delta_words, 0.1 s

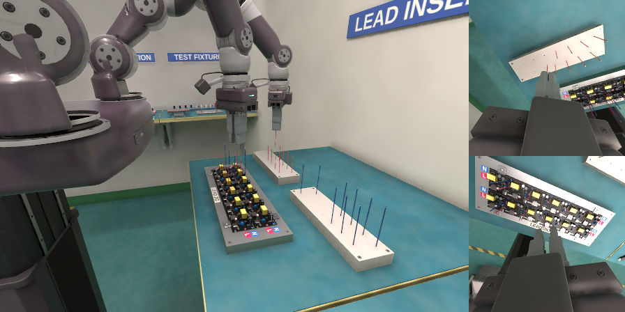R 3 155 544, 1 100 1, 71 0 -70, 12. L 142 177 761, 0 100 1, -32 1 -95, 0. Base. Camera 326, -1 35 94, 100 2 0

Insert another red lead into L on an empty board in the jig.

R right 25 up 10 near 14 tipaway 0 L left 15 up 21 near 28 tipaway 0 open 1 B500500500
